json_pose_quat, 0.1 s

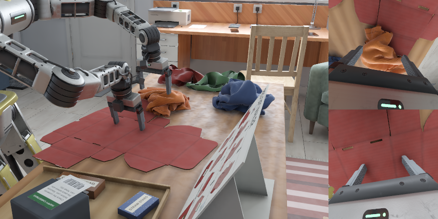R 431 54 17, 12 22 -97, 87 -49 0, 100. L 517 211 97, 9 15 -99, -87 50 0, 110. Base. Camera 579 -1168 534, -2 93 -35, 100 2 1
{"right": {"position": [0.431, 0.054, 0.017], "rotation": [0.063, -0.857, -0.499, -0.109], "gripper": 0.100}, "left": {"position": [0.517, 0.211, 0.097], "rotation": [0.075, -0.500, 0.862, 0.041], "gripper": 0.110}, "base": [0.000, 0.000, 0.000]}

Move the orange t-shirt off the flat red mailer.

{"right": {"position": [0.430, 0.051, 0.010], "rotation": [0.061, -0.859, -0.498, -0.103]}, "left": {"position": [0.519, 0.210, 0.084], "rotation": [0.079, -0.500, 0.861, 0.046]}}
